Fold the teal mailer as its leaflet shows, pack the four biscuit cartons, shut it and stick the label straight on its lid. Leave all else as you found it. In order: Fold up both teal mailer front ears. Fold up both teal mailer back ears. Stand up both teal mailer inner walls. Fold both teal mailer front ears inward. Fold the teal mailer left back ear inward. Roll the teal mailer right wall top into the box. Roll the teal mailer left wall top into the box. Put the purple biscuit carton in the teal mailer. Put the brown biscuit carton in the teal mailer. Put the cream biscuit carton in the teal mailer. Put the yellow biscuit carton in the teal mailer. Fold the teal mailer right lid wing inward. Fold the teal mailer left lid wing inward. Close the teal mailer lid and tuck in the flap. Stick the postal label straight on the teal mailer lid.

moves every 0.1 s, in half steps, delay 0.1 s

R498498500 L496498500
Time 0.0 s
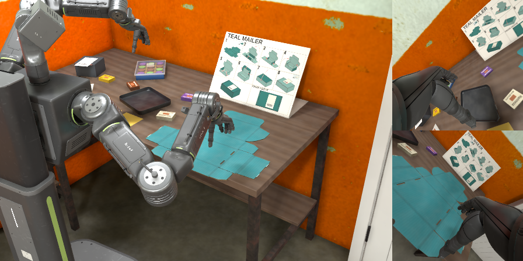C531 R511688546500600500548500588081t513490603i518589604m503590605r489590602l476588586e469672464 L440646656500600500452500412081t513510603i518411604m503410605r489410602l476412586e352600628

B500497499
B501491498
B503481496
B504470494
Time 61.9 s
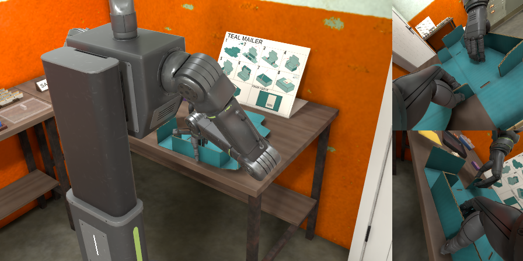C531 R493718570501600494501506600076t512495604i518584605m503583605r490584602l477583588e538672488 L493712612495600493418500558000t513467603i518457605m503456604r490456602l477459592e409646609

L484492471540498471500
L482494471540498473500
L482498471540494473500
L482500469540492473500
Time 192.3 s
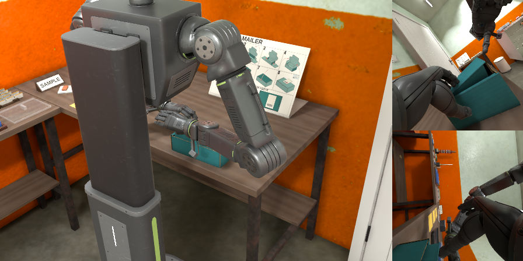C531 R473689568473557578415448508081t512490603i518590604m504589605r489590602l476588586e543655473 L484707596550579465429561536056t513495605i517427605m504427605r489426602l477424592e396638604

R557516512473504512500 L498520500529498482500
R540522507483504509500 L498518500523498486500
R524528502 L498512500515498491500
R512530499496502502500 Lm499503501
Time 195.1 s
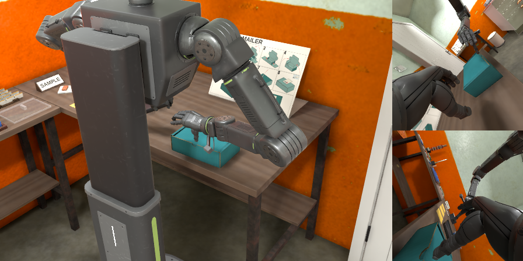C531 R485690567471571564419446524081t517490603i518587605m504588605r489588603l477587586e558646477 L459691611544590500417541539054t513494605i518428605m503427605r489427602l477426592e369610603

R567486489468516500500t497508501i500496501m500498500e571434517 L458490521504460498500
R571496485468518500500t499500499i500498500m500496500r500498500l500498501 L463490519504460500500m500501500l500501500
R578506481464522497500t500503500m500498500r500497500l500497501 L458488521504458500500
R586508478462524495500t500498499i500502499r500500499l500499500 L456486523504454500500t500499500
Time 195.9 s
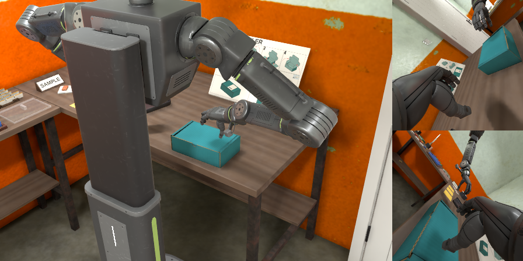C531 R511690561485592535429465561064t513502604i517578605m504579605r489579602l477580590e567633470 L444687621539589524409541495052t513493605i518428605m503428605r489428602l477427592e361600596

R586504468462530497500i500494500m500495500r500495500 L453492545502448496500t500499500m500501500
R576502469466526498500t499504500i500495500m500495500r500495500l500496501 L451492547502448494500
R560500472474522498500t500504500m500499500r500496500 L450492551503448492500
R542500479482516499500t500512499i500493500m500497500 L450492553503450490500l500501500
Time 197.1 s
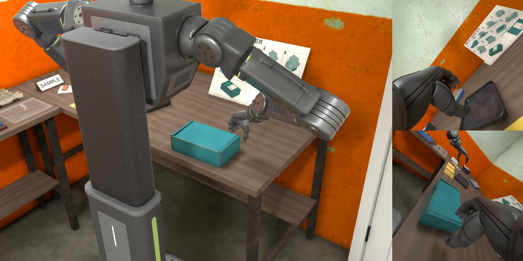C531 R529691554492599512444486581050t513508604i517570605m504571605r489572602l477573592e571625465 L421684649526580554451559436050t513492605i518429605m503429605r489428602l477428592e360601595

L454498561514456479500
L458498555513460481500
L465498546511468485500
L476498532509476489500
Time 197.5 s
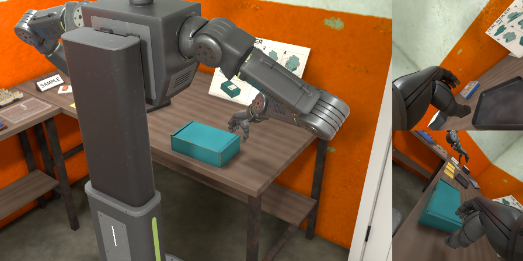C531 R529691554492599512444486581050t513508604i517570605m504571605r489572602l477573592e571625465 L413683659520573565474568431050t513492605i518429605m503429605r489428602l477428592e360607593

hold
hold
L498498500
hold
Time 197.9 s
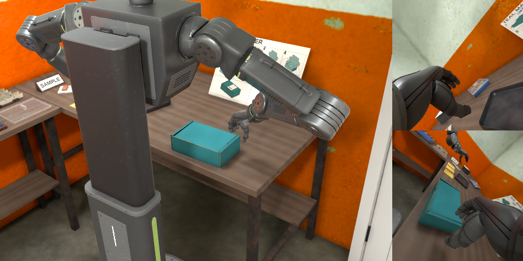C531 R529691554492599512444486581050t513508604i517570605m504571605r489572602l477573592e571625465 L411683663518571568482571431050t513492605i518429605m503429605r489428602l477428592e361610592

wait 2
Lt500503501i500496501m500498501r500504500
Lt500510501i501490501m501492501r500518494l501511501
Lt500515499i502485499m502486500r501535475l504530492
Lt500514498i502487498m502485499r502532462l505539472
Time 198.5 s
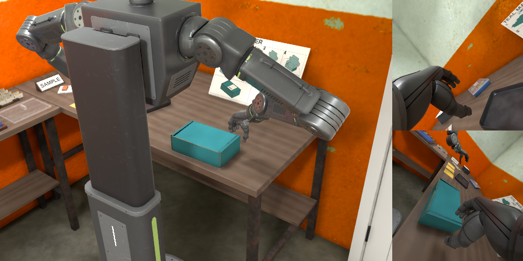C531 R529691554492599512444486581050t513508604i517570605m504571605r489572602l477573592e571625465 L411683663518571568482571431064t513499606i518421606m504424606r490441598l478435592e361610592

Lm501489499r501517463l503525462
Ll501508469
Ll500500485
hold
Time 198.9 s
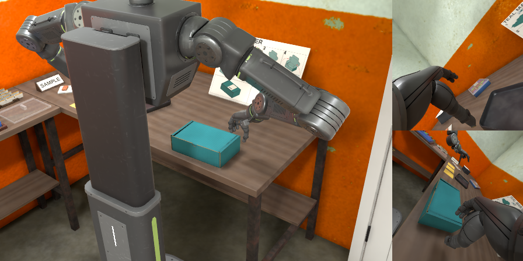C531 R529691554492599512444486581050t513508604i517570605m504571605r489572602l477573592e571625465 L411683663518571568482571431081t513510603i520411604m505411605r491467557l482467553e361610592

Lr500500499l500500498
B500502500
B502508500
B504517500
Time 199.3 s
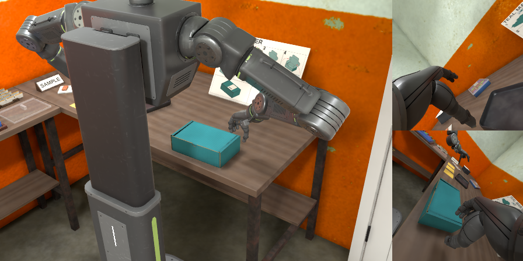C531 R529691554492599512444485581050t513508604i517570605m504571605r489572602l477573592e570625466 L411683663517571568482571432081t513510603i520411604m505410605r491467556l482467550e360610593

B506527499
R494500504498500498500 B507536499
R494498504 B508544499
B510550499
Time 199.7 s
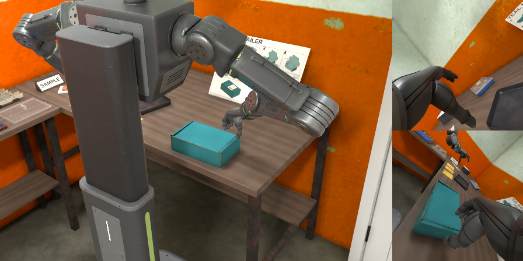C531 R521691562492599512444486581050t513508604i517570605m504571605r489572602l477573592e560626476 L403683672517571568482571432081t513510603i520411604m505410605r491467556l482467550e350610603

B511556499
B512561499
B513565499
B514567499
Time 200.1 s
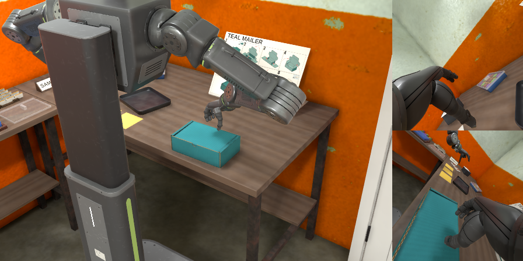C531 R504691579492599511444486582050t513508604i517570605m504571605r489572602l477573592e542625493 L386683689518571568482571432081t513510603i520411604m505410605r491467556l482467550e333610622

B513567499
B513567499
B513565499
B512561499
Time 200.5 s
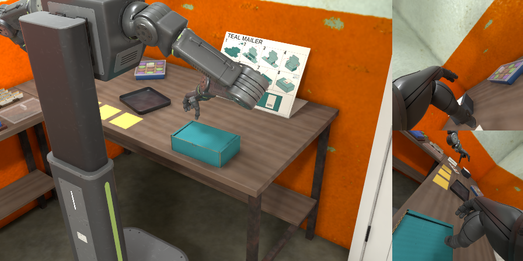C531 R484691600492599511444486582050t513508604i517570605m504571605r489572602l477573592e523625513 L367683710518571568482571432081t513510603i520411604m505410605r491467556l482467550e314609642

B511556499
B510551499
B509545499
B507537499
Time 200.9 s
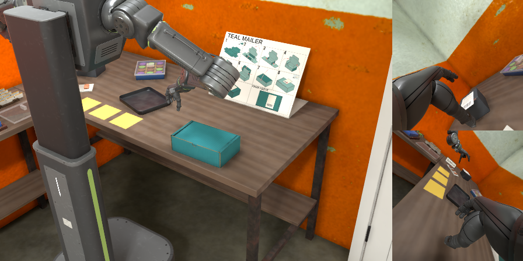C531 R468691616492599511444486582050t513508604i517570605m504571605r489572602l477573592e507625529 L351683727518571568482571432081t513510603i520411604m505410605r491467556l482467550e299609658

B506528499
B504518500
B502509500
hold
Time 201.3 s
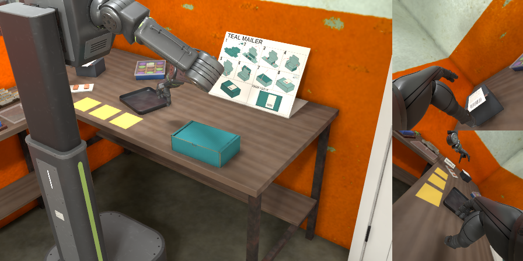C531 R461691624493599511444487582050t513508604i517570605m504571605r489572602l477573592e501625535 L344684735519571568482571432081t513510603i520411604m505410605r491467556l482467550e293609665

hold
hold
hold
hold
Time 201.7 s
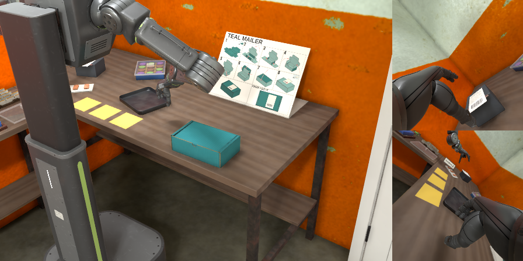C531 R461691624492599512445486582050t513508604i517570605m504571605r489572602l477573592e501626535 L344683735518571568481571432081t513510603i520411604m505410605r491467556l482467550e293610665

hold
hold
hold
hold
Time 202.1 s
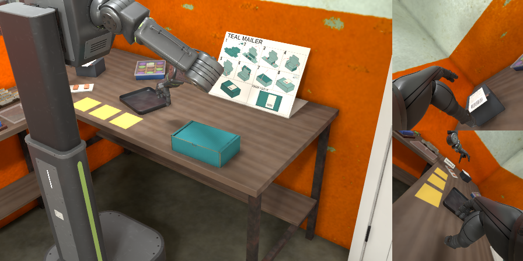C531 R461691624492599511445486582050t513508604i517570605m504571605r489572602l477573592e501625535 L344683735518571568481571432081t513510603i520411604m505410605r491467556l482467550e293610665

hold
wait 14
L500504504t500497501i500503501m500504500
L499510510t500493501i500506501m500503500
L499518520500502500500t500492501i500507501m500505500
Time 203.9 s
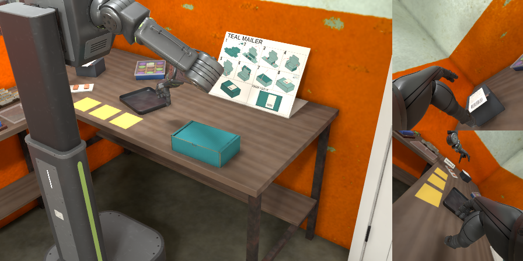C531 R461691624492599511445486582050t513508604i517570605m504571605r489572602l477573592e501625535 L344684735518571568481571432081t513509604i520413605m505412605r491467556l482467550e293611665

L496522526t500492500i500508500m500507500
L498526530i500510500m500512500
L496528530500502500500t500494500i500506500m500512500
L498528530t500490500i500508500m500512500
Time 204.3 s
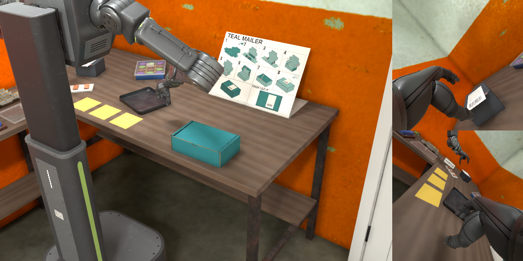C531 R461691624492599511445486582050t513508604i517570605m504571605r489572602l477573592e501625535 L344688740519571568481571432063t513499604i520424605m505423605r491467556l482467550e295616664

L498528530500502500500i500507500m500511500
L498528530t500489500i500511500m500510500
L498526528500502500500t500489500i500512500m500505500
L498520522t500490500i500505500m500505500
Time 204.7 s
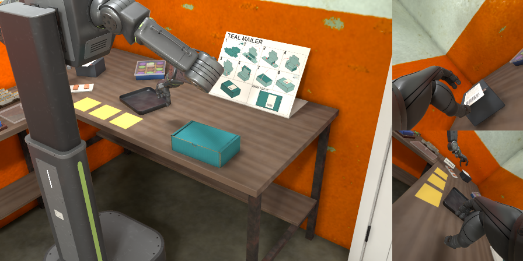C531 R461691624492599511445486582050t513508604i517570605m504571605r489572602l477573592e501625535 L343693745520571568480571432039t513488605i520435606m505436605r491467556l482467550e298623663

L497514516t500497500i500504500m500505500
L497508508i500501500m500501500
Lt500493499i500506499m500503499r500499499l501500499
L500500500t500498500i500501500m500501500r500499500l501500500
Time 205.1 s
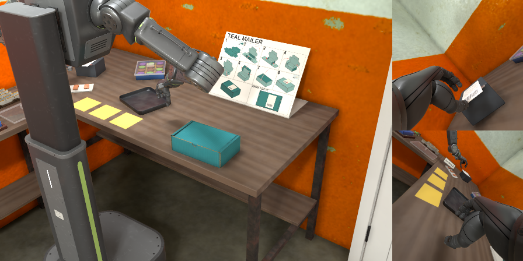C531 R461691624492599511445486582050t513508604i517570605m504571605r489572602l477573592e501625535 L343695748520571567480570432029t513482605i520440605m505440605r491467556l482467550e300625663

Lt500494499i500503499m500504499r500500499
Lt500502500i500499500m500500501r501500500
Li500499500
L502508506t500502501m500499501
L505524518
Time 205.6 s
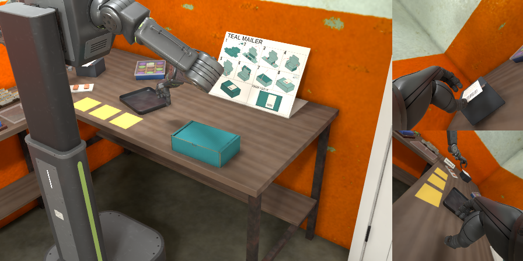C531 R461691624492599511445486582050t513508604i517570605m504571605r489572602l477573592e501625535 L343695748520571567480570432025t513479604i520442605m505442606r492466555l482467550e300626663

L508536531t500498500i500501500m500502499r499500500
L511536537t500499500m500501500
L511526537t500499500m500501500
L512514535
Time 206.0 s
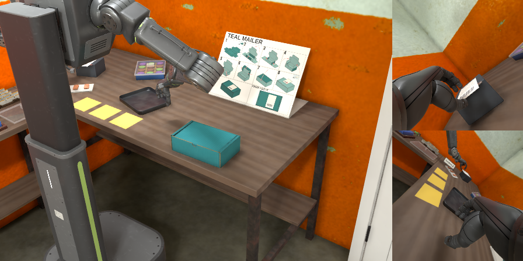C531 R461691624492599511445486582050t513508604i517570605m504571605r489572602l477573592e501625535 L345701753520571567480571432023t513479605i520443605m505443605r491466555l482467550e307633664

L508506525t500498499m500501499
Lt500494499i500502500m500503499r500500499l500500499
Lt500498500i500501500m500502500r500500501l500499500
Lm501500500r500500501l500499500
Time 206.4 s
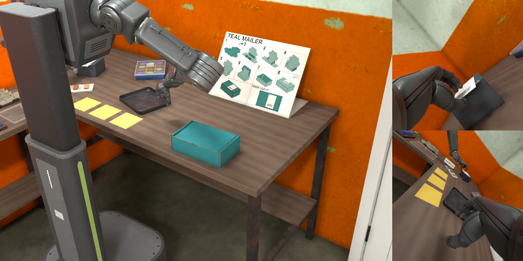C531 R461691624492599511445486582050t513508604i517570605m504571605r489572602l477573592e501625535 L346702757520571567480570432018t513475604i520444605m505445605r491466555l482467550e310634666

L498496498t500496499i500502499m500502499r500500499l500500499
Lt500498500i500504500m500503500r501500500l500501500
L498494496t500497501m500504501r501500500
Lt500498501m500503501r500500501
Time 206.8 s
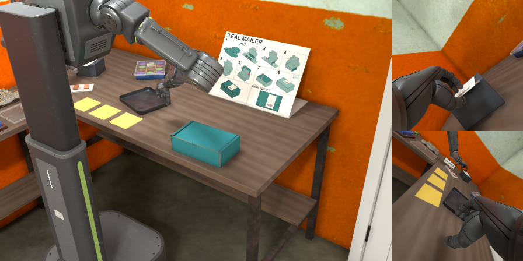C531 R461691624492599511445486582050t513508604i517570605m504571605r489572602l477573592e501625535 L346702757520571567480570432013t513473604i520447605m505447605r492466555l482467550e309634666

L500494496t500497500i500504500m500504500
Lt500499500i500502501m500501500
Lt500494498i500501500m500503499r500500499l500499499
L498496498t500499500i500502500m500501500r500499500l500499500
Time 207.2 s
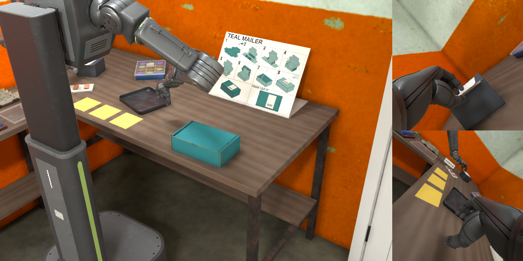C531 R461691624492599511445486582050t513508604i517570605m504571605r489572602l477573592e501625535 L346701757520571567480570432008t513471605i520450606m505450605r492466556l482468550e309634666

Lt500497499i500502499m500502499
L498496496t500496499i500503499m500502499r500500498l501500499
Lt500501500i500501500m500500501r500501500l501500500
Lt500497499i500502500m500501500r500500499l500500499
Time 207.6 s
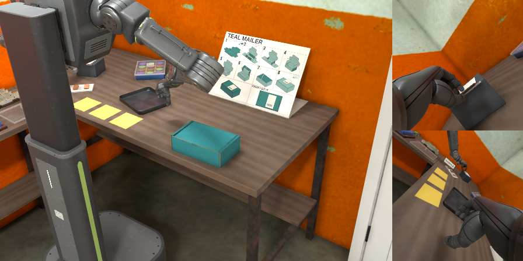C531 R461691624492599511445486582050t513508604i517570605m504571605r489572602l477573592e501625535 L346701757520571567480570432002t513467604i520452605m505452604r492466555l482467549e309634665

Lr500500498l500500498
Lt500496499m500502499
Lr500500498l500500498
Lr500500498l500500498
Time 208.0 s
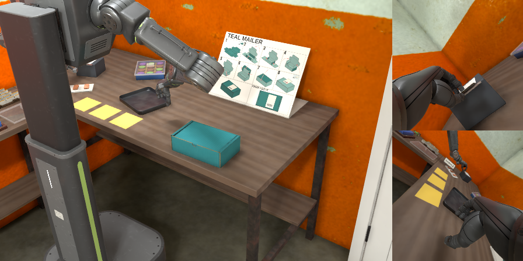C531 R461691624492599511445486582050t513508604i517570605m504571605r489572602l477573592e501625535 L346701757520571567480570432001t513466603i520453605m505453605r492466553l482467547e308633665

L500498498i499502499m500502499r500500498
Lr500499498l500499499
Ll500499499
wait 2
L500496498
L500486498
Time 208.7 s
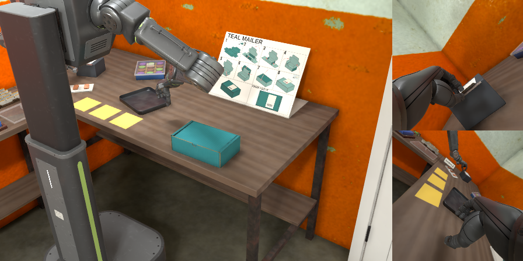C531 R461691624492599511445486582050t513508604i517570605m504571605r489572602l477573592e501625535 L346701757520571567480570432000t513466603i519453605m505453605r492465550l482466545e308633665

L500474500
L500464502
L502458502
L502452504
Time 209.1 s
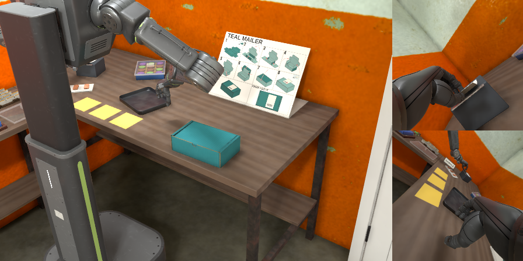C531 R461691624492599511445486582050t513508604i517570605m504571605r489572602l477573592e501625535 L346697757520571567480570432000t513465603i519453605m505453604r492465550l482466545e306630666

L504446506
L503440508502502500500i500501500
L505438508
L506436506
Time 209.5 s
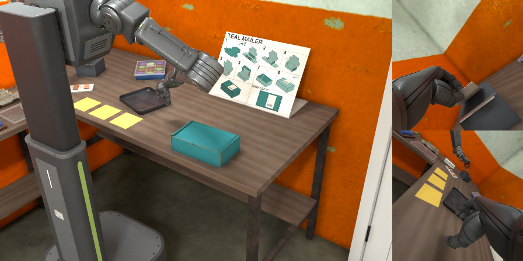C531 R461691624492599511445486582050t513508604i517570605m504571605r489572602l477573592e501625535 L346689759520571568479571432000t513465603i519454605m505454604r492465550l482466545e302624666

L508436503
L517438491500502500500
L532446472500504500500
L554462446500506500500e485460507
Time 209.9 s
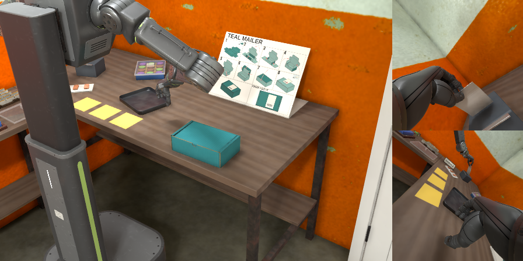C531 R461691624492599511445486582050t513508604i517570605m504571605r489572602l477573592e501625535 L348679759521571568479571432000t513465603i519454605m505454604r492465550l482466545e298617668

L572478421500508500500
L585490404500508500500
L590496396500510500500
L592498392500510500500m500501500
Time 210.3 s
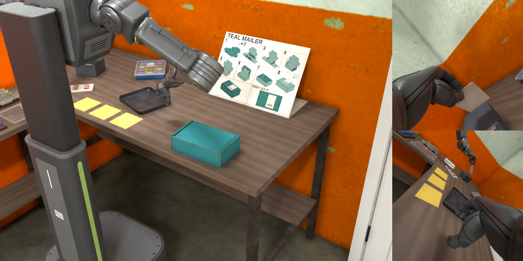C531 R461691624492599511445486582050t513508604i517570605m504571605r489572602l477573592e501625535 L360675747523571567476571433000t513465603i519454605m505454604r492465550l482466545e297614667

L592498392500510500500
L592498394500510500500
L592498394500512500500
L592498394502512500500
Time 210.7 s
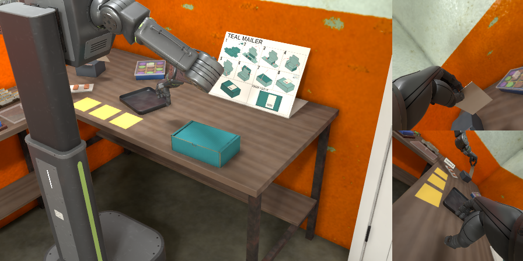C531 R461691624492599511445486582050t513508604i517570605m504571605r489572602l477573592e501625535 L375675729526571565472570435000t513465603i519454605m505454605r492465550l482466545e298619665

L592498394502512500500
L592498394500510500500
L592498394500510500500
L592496394500510500500
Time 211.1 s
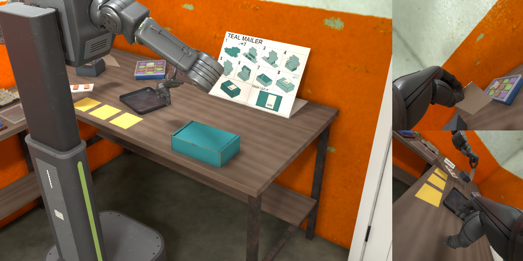C531 R461691624492599511445486582050t513508604i517570605m504571605r489572602l477573592e501625535 L390675712529571564468571437000t513465603i519454605m505454605r492465550l482466545e302630660

L592498394500512500500
L592498396500512500500
L592498396500512500500
L590496396502510500500
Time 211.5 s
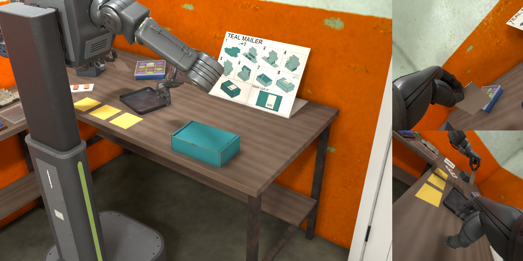C531 R461691624492599511445486582050t513508604i517570605m504571605r489572602l477573592e501625535 L405675695533571562464570439000t513465603i519454605m505454605r492465550l482466545e310643654

L590496394502510500500
L590496394500510500500e573562457
L592498394500512500500e577558455
L590498396500512500500e580554450
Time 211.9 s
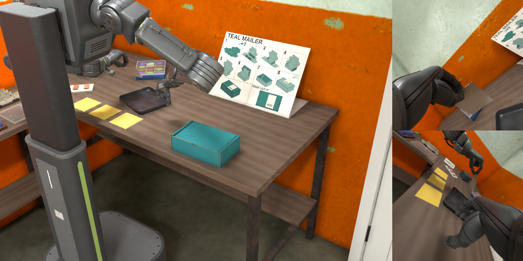C531 R461691624492599511445486582050t513508604i517570605m504571605r489572602l477573592e501625535 L420674678535571561461571441000t513465603i519454605m505454605r492465550l482466545e321654646

L590498396500512500500e578552423
L587498398500510500500e576544417
L583498402500510500500
L570498417500508500500
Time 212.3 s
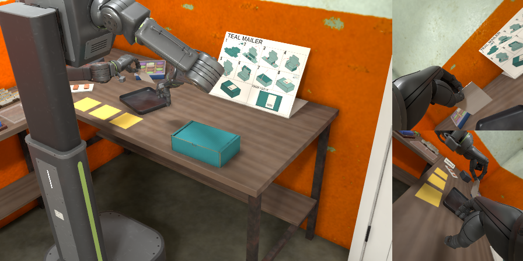C531 R461691624492599511445486582050t513508604i517570605m504571605r489572602l477573592e501625535 L435674661539571559457571444000t513465603i519454605m505454605r492465550l482466545e334662634

L553498438500508500500
L531498462
hold
hold
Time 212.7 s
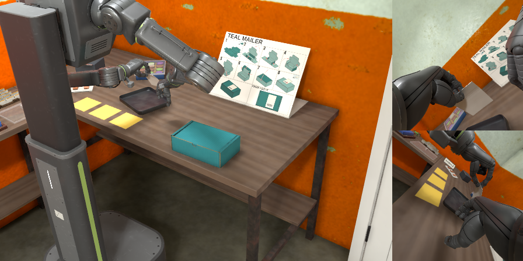C531 R461691624492599512445486582050t513508604i517570605m504571605r489572602l477573592e501625535 L444674651541571558455571445000t513465603i519454605m505454605r492465550l482466545e341664629

hold
hold
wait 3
L494500502
hold
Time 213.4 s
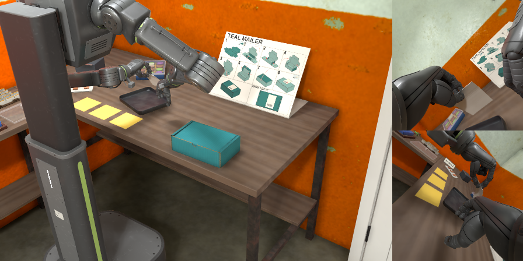C531 R461691624492599512445486582050t513508604i517570605m504571605r489572602l477573592e501625535 L444674651541571558455571445000t513465603i519454605m505454605r492465550l482466545e341663629

hold
hold
hold
B499498500
B498492500
